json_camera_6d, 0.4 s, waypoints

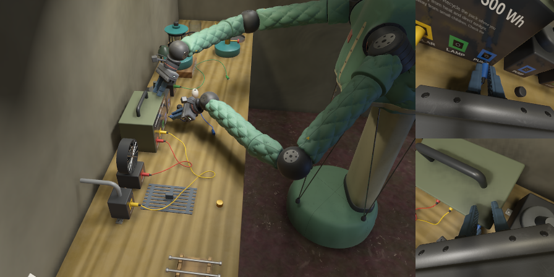R -228 -212 1575, -49 83 28, -56 -54 63, 26. L -159 -108 1637, -80 26 54, 11 -82 56, 12. Base. Camera 1037, 0 -76 -65
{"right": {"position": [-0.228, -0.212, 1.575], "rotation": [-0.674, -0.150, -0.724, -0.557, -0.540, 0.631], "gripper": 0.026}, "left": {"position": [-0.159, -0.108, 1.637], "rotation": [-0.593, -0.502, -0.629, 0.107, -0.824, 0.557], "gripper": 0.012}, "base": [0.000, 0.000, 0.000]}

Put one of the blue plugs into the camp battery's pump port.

{"right": {"position": [-0.228, -0.200, 1.585], "rotation": [-0.682, -0.140, -0.718, -0.555, -0.541, 0.632], "gripper": 0.026}, "left": {"position": [-0.169, -0.108, 1.638], "rotation": [-0.593, -0.502, -0.630, 0.107, -0.824, 0.557], "gripper": 0.000}, "base": [0.000, 0.000, 0.000]}
